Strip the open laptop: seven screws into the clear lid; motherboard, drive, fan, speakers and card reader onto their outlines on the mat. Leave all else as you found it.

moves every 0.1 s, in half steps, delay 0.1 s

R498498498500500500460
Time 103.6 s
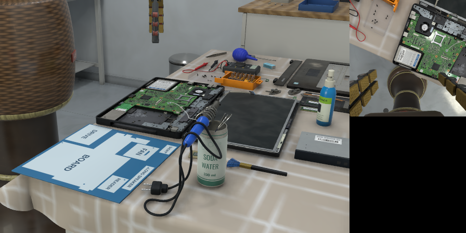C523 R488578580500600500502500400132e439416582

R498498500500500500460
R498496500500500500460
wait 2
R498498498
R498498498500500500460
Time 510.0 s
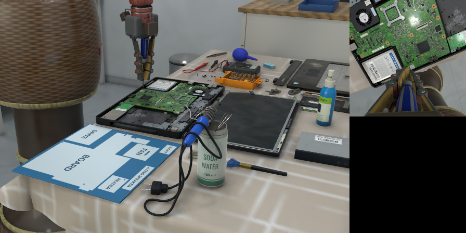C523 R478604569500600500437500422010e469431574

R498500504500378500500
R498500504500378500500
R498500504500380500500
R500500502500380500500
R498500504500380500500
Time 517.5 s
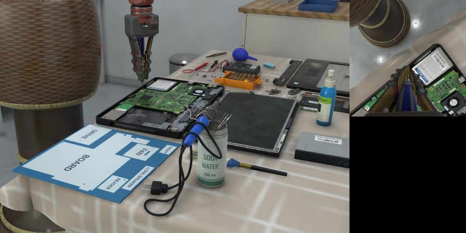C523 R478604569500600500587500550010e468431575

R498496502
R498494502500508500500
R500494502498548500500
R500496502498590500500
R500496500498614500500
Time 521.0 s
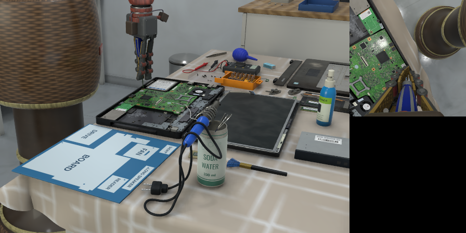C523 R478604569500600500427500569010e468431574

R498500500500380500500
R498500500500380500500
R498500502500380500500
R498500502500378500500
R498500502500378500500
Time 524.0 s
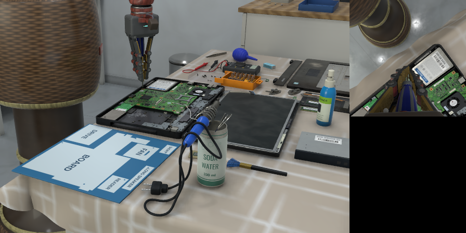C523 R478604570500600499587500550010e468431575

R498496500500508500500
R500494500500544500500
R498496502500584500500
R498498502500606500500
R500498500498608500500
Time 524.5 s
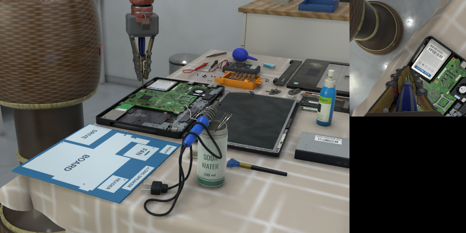C523 R478603569500600500599500513010e469431575

R500496500498608500500
R500496500498610500500
R498498500500610500500
R498498500500608500500
R496498500500608500500
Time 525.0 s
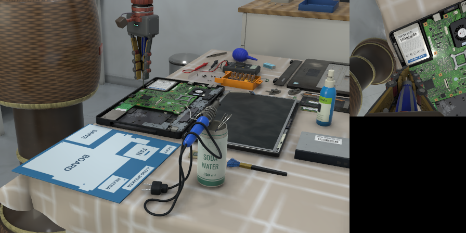C523 R479603569500600500560500420010e469431574

R498498500498610500500
R496498500498610500500
R498496500498608500500
R496496500500608498500
R496498500500610500500
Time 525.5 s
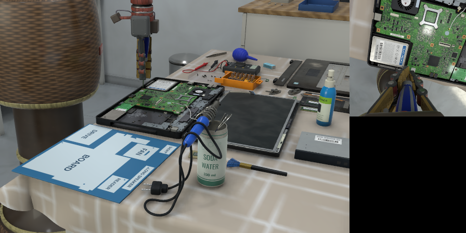C523 R479603569500600499478499403010e467431575

R496498500500610500500
R498498500500610500500
R498498502498608500500
R498498502498608500500
R496498502500608500500
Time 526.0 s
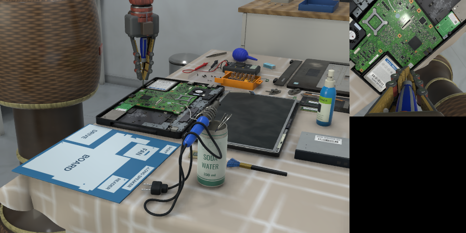C523 R478603569500600500407500463010e468431574

R496498502500610500500e488502505
R494496504500610498500
R494496504498610500500e506502502
R500496502498610500500e512502501
R500500502500610500500e512504499
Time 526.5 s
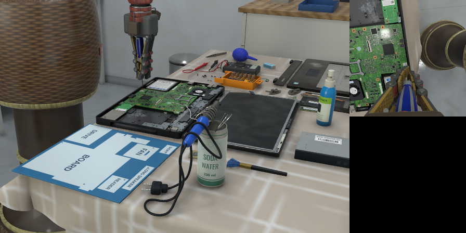C523 R478603569500600500417500556010e467431575

R498500504500608500500e506506500
R496498504500602500500e504504502
R496498502500566500500e504504502
R496502502500526500500e506506500
Re438516533
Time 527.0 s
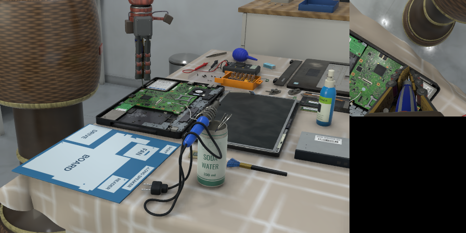C523 R478604569500600500480500598010e467431575

R498502502500492500500e508504500
R498502502500452500500e508504498
R498502502500410500500e508506498
R498502500500384500500e508506498
R498502500500378500500e508506496
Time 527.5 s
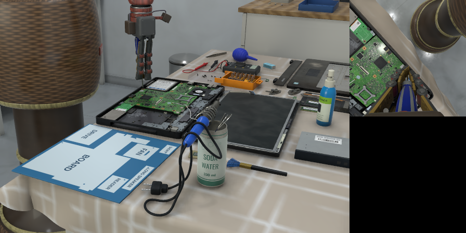C523 R478604569500600500444500583010e468431575

R498502500500378500500e506506496
R498502500500378500500
R498502500500378500500
R498502502500378500500
R498502502500378500500
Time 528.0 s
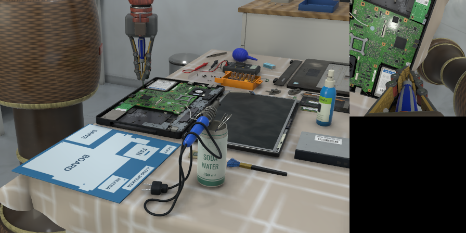C523 R478604569500600500402500483010e468431574

R498502502500378500500
R498502502500376502500
R498502502500376502500
R498502502500378500500
R498500502500378500500
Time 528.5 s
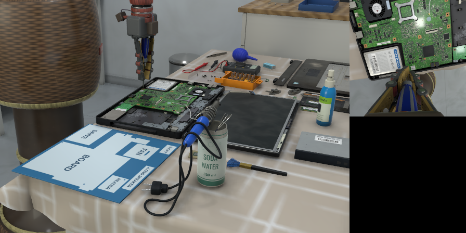C523 R479604569500600500466500406010e468431575

R498500502500378500500
R498502502500378502500
R498502502500378500500
R498502504500378500500
R498502504500378500500
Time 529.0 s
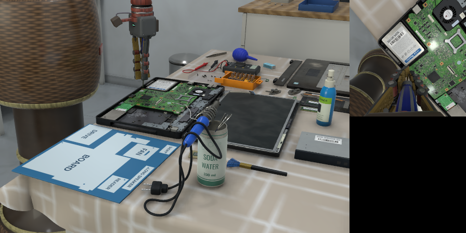C523 R478604569500600500564500423010e468431575

R498502504500376500500
R496502502502376500500
R496502502502378500500
R496502502500378500500
R496502504500386500500
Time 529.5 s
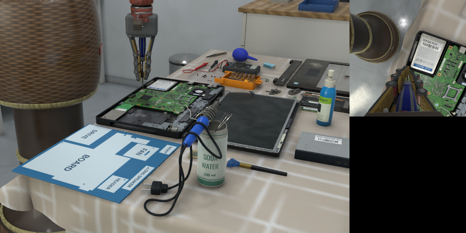C523 R478604569500600500600500507010e468431574

R496502502500424500500
R498502502500466500500
hold
hold
hold
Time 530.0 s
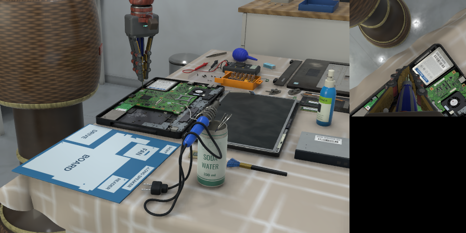C523 R478604569500600499587501549010e468431575

R498498502
R500496502502506500500
R500494502500546498500
R500496500500588500500
R498496500498614500500
